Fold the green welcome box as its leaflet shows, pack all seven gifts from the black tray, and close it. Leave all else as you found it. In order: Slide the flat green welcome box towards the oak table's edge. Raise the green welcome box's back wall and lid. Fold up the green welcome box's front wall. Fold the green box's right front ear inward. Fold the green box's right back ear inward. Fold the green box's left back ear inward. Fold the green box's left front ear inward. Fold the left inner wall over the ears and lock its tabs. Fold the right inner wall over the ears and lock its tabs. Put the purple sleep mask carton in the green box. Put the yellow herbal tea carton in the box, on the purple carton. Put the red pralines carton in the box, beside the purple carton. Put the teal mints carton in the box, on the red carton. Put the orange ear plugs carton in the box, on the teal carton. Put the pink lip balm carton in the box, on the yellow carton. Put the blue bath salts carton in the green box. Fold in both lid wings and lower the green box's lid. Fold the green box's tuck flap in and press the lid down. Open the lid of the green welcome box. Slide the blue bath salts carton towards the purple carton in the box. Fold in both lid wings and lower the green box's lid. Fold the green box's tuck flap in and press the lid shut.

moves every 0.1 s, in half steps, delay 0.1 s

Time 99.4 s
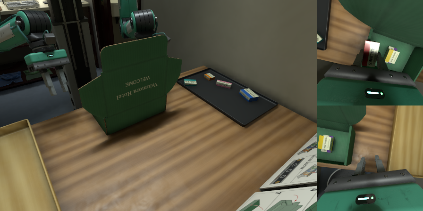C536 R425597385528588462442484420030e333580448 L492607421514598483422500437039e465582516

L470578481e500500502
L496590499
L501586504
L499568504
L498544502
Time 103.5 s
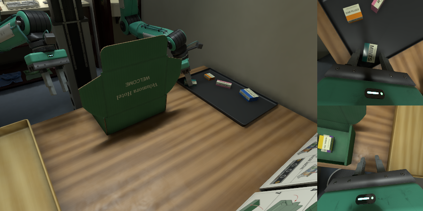C536 R425597385528588462442484420030e333580448 L544629465540591500499500400060e464583537

hold
hold
L498498502500500500475
hold
hold
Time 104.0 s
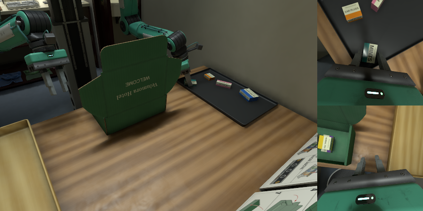C536 R425597385528588462442484420030e333580448 L544629465540591500499500400039e464583537

hold
hold
L500498500500500500494
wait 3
L498458502e509500502
L493418497500502500500e512500500
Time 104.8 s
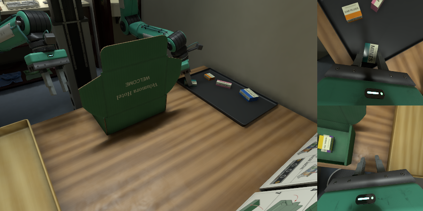C536 R425597385528588462442484420030e333580448 L544629465540592500499500400039e465583537

L465398476500520500500
L430404450500540500500
L405422428500554500500
L395446418500558500500
L387472407500560500500e505500485
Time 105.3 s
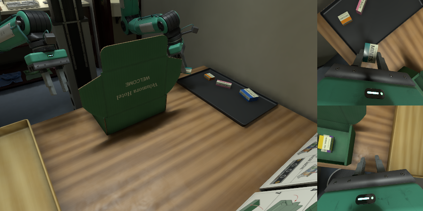C536 R425597385528588462442484420030e333580448 L529606453539591488470500405039e465583537

L384490401500558500500e506500477
L386498399500558500500
L384502397498558502500
L385514403498548502500
L399532417498534500500
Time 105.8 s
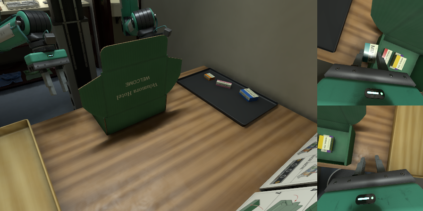C536 R425597385528588462442484420030e333580447 L502604430529592472430501429039e466583530

L434570449500520500500
L474600482
L498586500
L503552504
L501522504
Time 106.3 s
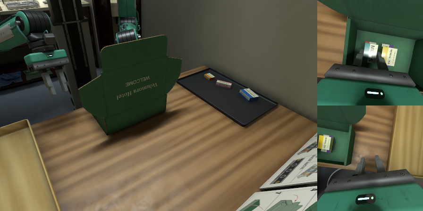C536 R425597385528588462442484420030e333580448 L489623418524592468419501441039e462584527

L499508504
hold
hold
L500500502500500500510
L500500502500500500508
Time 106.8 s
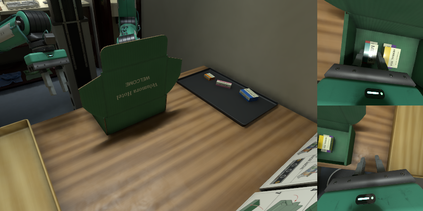C536 R425597385528588462442484420030e333580448 L488624418524592468419500441041e462584527

hold
hold
L500492502
L500456502
L500422502
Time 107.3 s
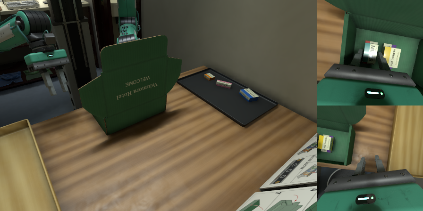C536 R425597385528588462442484420030e333580447 L489623418524592468419501441047e462584527

L498414500e509498484
L505430507
L552458541503504504500
L602482581507506505508
L631494604509508506500
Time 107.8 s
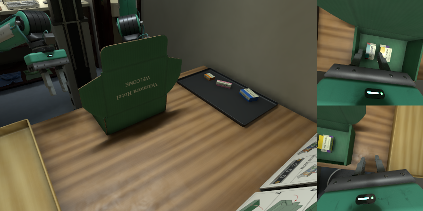C536 R425597385528588462442484420030e333579448 L495607423522592468418500443047e470583530

L634494608509508506500
L631494606509508506500
L631494606509508506500
L631506602509506504500
L628518598507506503500
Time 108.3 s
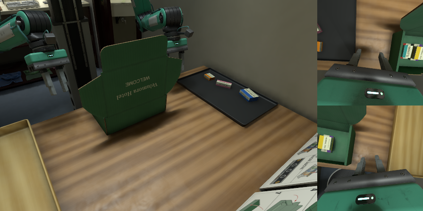C536 R425597385528588462442484420030e333579448 L530605451514596475414499449055e490577549

L630528600507506503500
L630532598507506505500
L630536598507506503500
L623534591507504503500
L578530561504502501500
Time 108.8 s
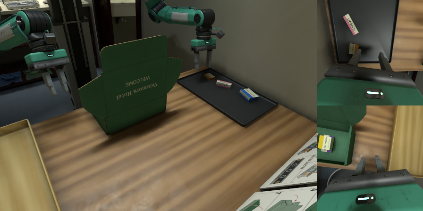C536 R426597385528588462442484420030e333579448 L565614476510597480411499454055e505568562

L528524521
L496516503
L494504499e493508493
hold
hold
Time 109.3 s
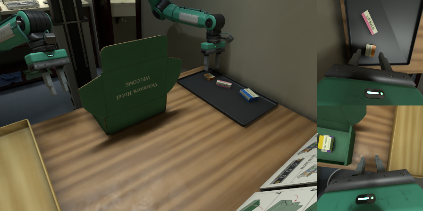C536 R425597385528588462442484420030e333580447 L572618481509598481411499454055e506568562

hold
hold
L496498499
hold
L496496499
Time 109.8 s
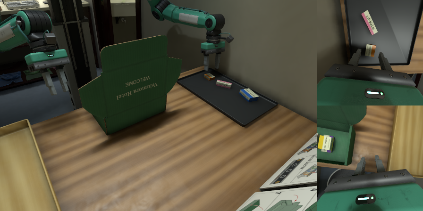C536 R426597385528588462442484420030e333580447 L571618481509598481411499454055e506568562

hold
L498498500
hold
L498510498
L497532496
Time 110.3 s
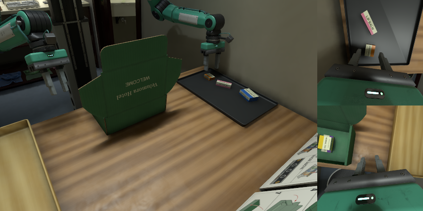C536 R426597385528588462442484420030e333580448 L571619481509598481411499454055e505568561

L495546497500498500500
L498548498
L498538500
L498524500
L498512500
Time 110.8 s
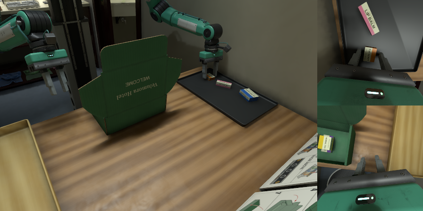C536 R426597385528588462442484420030e333580448 L571630480509598481411499454055e503570559

hold
hold
L498500500500500500475
hold
L496500501
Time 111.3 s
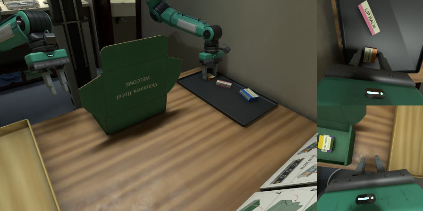C536 R426597385528588462442484420030e333580447 L571631480509598481411500453034e503570559

L496500501
hold
L496500501500500500494
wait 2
L496462501
L491426496
L460418471
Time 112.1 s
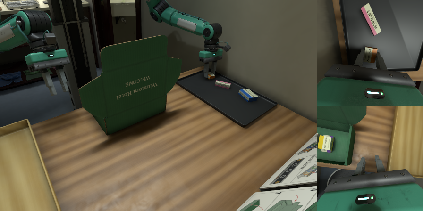C536 R426597385528588462442484420030e333580447 L571623480510598481411500453034e504569560

L420436443500498500500
L393448426498496498500
L385452417498494498500e458530457
L383454416498494498500e456532447
L385456415498496498500e458530439
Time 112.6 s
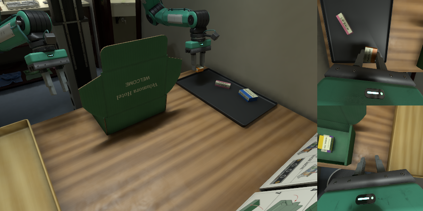C536 R425597385528588462442484420030e333579448 L545610461512597480413500450034e496575553

L385466415498496498500
L384478413498494500500
L382490412498492502500
L382494412498492502500
L382496410498494502500
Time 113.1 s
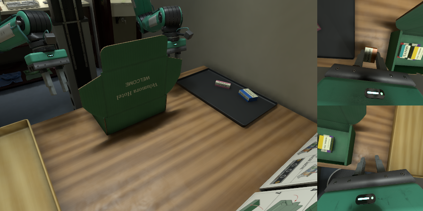C536 R425597385528588462442484420030e333580448 L515605439513597480417500445034e483581534

L382498410500494502500
L387512415502494502500
L401530427505496503500
L439556456
L477576486
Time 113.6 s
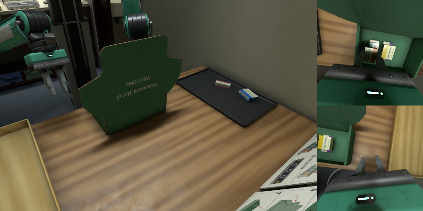C536 R425597385528588462442484420030e333580448 L490609419512598483419500441034e471582518

L499570504
L501544506
L500520502500500500500
hold
hold
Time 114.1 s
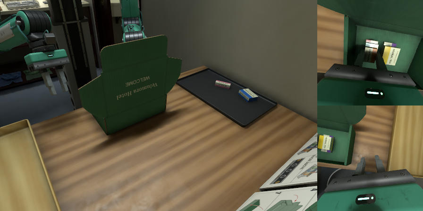C536 R425597385528588462442484420030e333580448 L489622418512598483419499441034e468582518

hold
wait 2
L503500504
L503500506
hold
hold
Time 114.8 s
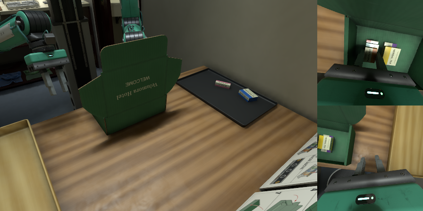C536 R425597385528588462442484420030e333580448 L489622419512598483419499441034e468582519

hold
L500498502500500500510
L500498502500500500508
hold
hold
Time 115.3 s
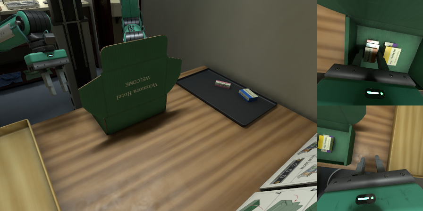C536 R425597385528588462442484420030e333580448 L489622419512598483419499441042e468582519

L500480502
L500440502
L498418500
L496432501
L522458518500494498500
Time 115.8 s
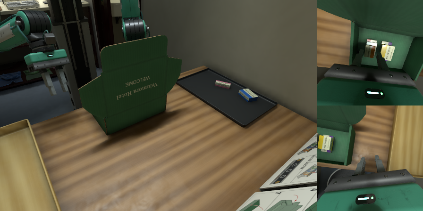C536 R425597385528588462442484420030e333580448 L489610419512598483419499441042e469582517

L578478559495484495500
L625490593493476493500
L644494608493472493500
L644492608493470493500
L642492606492470491500
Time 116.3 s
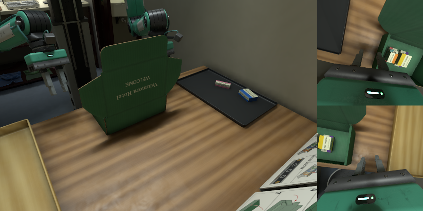C536 R425597385528588462442484420030e333580448 L518606440520596481433500426042e477582533

L643500592492474491500
L653514567494478491500
L663526547497480492500e565482512
L665530537497480492500
L667530534497480492500
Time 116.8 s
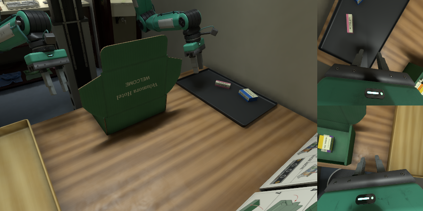C536 R425597385528588462442484420030e333580447 L559610457531593481449499414042e491578542

L667530534496480491500
L633528528497484492500
L568526516
L515520503
L496510499
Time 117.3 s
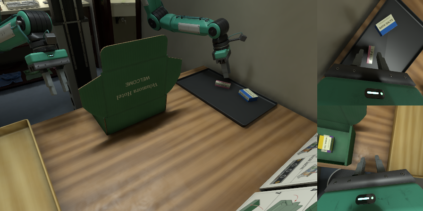C536 R426597385528588462442484420030e333580448 L587617463536592483459499409042e501575538

hold
hold
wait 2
L496498499
L495496497
hold
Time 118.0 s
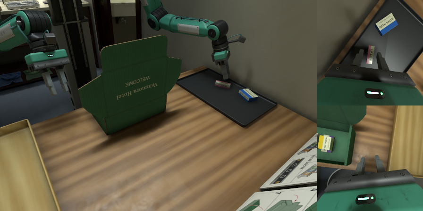C536 R426597385528588462442484420030e333580448 L586618462537591483459499409042e501575538

hold
hold
L492522499500498500500
L487544498500496500500
L489552498
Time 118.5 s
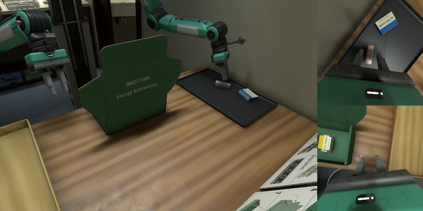C536 R426597385528588462442484420030e333580448 L585621462537592483460499409042e500575538

L496542499
L498532500
L498520500
hold
hold
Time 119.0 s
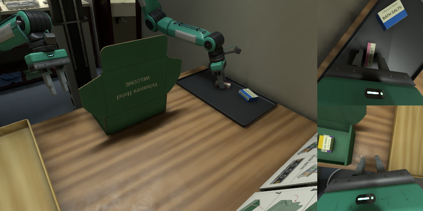C536 R425597385528588462442484420030e333580448 L585630462537591484460499408042e498576536

L498498500500500500475
hold
hold
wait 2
L500498502500500500494
hold
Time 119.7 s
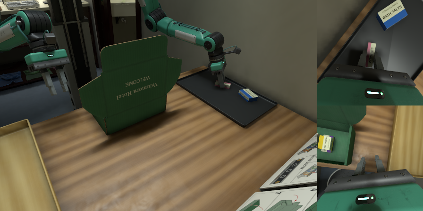C536 R425597385528588462442484420030e333580448 L585630462537592484460500408021e498576536

hold
L498498500
L498492500
L498458500
L490424500
L445422490500506500500
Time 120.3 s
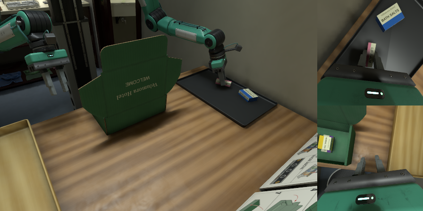C536 R426597385528588462442484420030e333580448 L584622461537591483460499408021e499576537

L395442481500512500500
L363456472500514500500
L354458470500514500500
L354460470500514500500
L354462468500516500500
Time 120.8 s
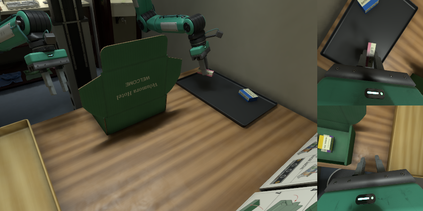C536 R425597385528588462442484420030e333580448 L552609455535591479450500413021e484580543

L358468457500518500500
L361478440500522500500e458510481
L368488425500524502500
L375494415500526502500
L378498413500528500500
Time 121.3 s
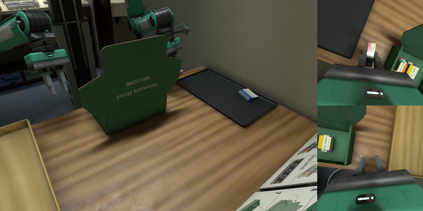C536 R425597385528588462442484420030e333580447 L517605438530591473434500425021e472583537

L376498411500528500500
L376498413498528500500
L379502415498524500500
L385510417498516500500
L397524427e459494442
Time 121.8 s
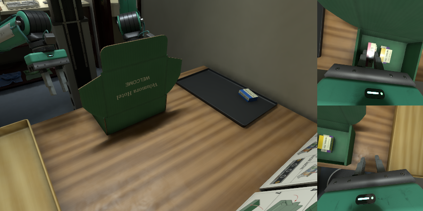C536 R425597385528588462442484420030e333580447 L485606415524591467419500441021e462583521

L430552450
L467574478
L491568498
L499544504
L501522504
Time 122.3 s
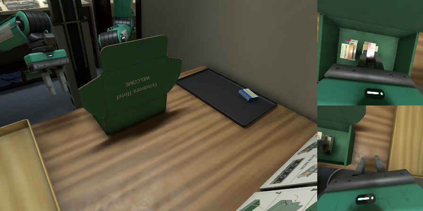C536 R425597385528588462442484420030e333580448 L475620408524591467419500441021e458583518

hold
hold
hold
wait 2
L503498504
L503498506
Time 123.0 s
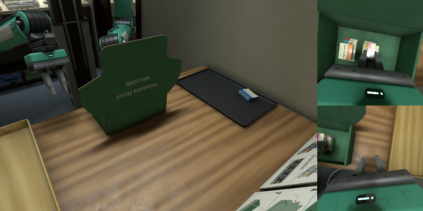C536 R425597385528588462442484420030e333580448 L475622408524591467419500441021e458583519

hold
hold
hold
L500498502500500500510
L500498502500500500508
hold
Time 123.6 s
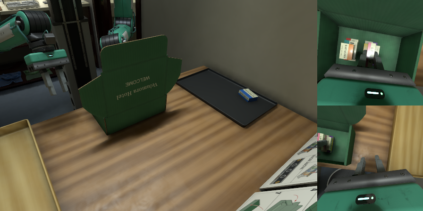C536 R425597385528588462442484420030e333580448 L476621409524591467419500441030e458583519

hold
L500476502
L500436502
L521416516500494500500
L561428546500486500500
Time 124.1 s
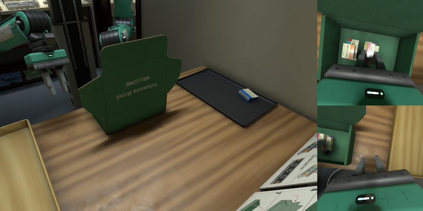C536 R425597385528588462442484420030e333580448 L476613409524591467419499441029e458583518

L597454574500472500500e529504533
L618480590500460500500
L632494598500452500540
L632500598502448500540
L632500598502446500540
